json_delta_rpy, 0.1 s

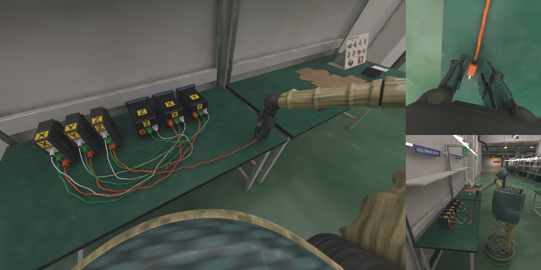R 669 -429 48, 0 -3 -100, 95 31 0, 33. Base. Head -8 47. Camera 129 -12 678, 68 -9 -73, -14 -99 0

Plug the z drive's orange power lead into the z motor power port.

{"arm": {"position": {"x": -0.9, "y": 2.3, "z": -7.0}}}
